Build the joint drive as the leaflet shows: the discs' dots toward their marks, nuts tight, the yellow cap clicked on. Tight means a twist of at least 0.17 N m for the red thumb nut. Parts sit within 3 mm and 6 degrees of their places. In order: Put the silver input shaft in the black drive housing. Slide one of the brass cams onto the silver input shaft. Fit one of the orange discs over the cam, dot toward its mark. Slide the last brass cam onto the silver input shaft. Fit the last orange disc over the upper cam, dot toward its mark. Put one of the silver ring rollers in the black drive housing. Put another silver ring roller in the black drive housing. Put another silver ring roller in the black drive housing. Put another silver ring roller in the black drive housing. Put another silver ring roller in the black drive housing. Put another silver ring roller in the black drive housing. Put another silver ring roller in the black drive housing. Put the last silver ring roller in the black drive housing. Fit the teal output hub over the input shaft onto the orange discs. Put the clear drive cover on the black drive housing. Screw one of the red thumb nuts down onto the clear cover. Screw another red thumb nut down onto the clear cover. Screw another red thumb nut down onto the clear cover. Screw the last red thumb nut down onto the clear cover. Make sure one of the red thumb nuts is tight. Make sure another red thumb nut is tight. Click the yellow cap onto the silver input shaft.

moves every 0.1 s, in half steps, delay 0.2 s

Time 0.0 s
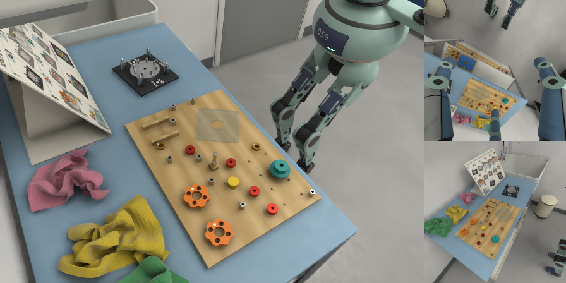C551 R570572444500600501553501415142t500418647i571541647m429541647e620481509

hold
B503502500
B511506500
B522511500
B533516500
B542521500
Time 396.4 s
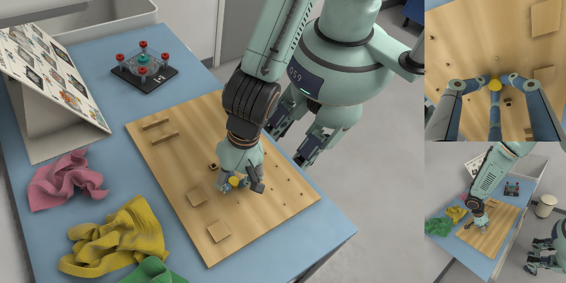C551 R516648344500600501403499522021t500481646i516509646m484509646e547520393

R498484505
R491468514
R475464538
R457472565
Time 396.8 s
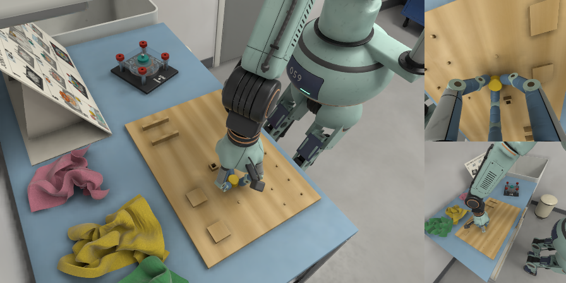C551 R515646345500600501403499522021t500481646i516509646m484509646e547519393

R445480585
R440486592
R441488594
R440488592
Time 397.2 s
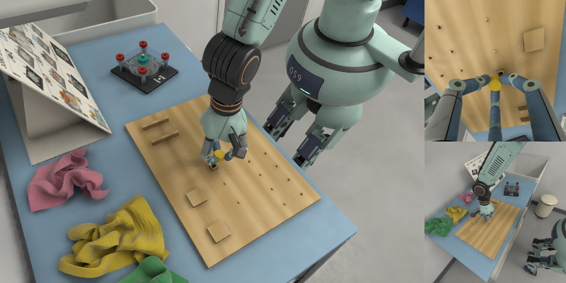C551 R506640360500600500403500522021t500481646i516509646m484509646e545513402

R440488592
R438488593
R440490592
R441488594
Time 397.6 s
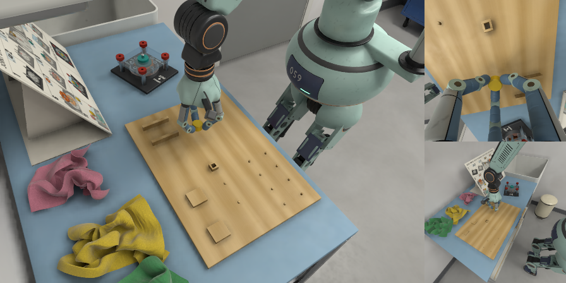C551 R493637380500600500403500522021t500481646i516509646m484509646e539509413

R441488594
R440488592
R440490592
R440488592
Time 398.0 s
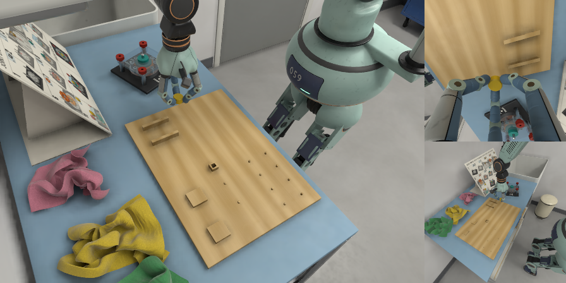C551 R480635400500600500403500522021t500481646i516509646m484509646e534508423

R440488592
R442488592
R443490593
R443490589
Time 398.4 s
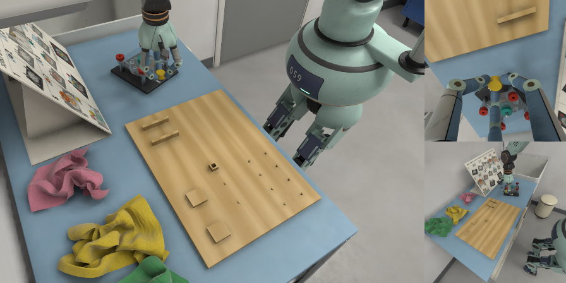C551 R467632420500600500403500522021t500481646i516509646m484509646e529509433

R449492579
R457498565
R472504542
R487512523
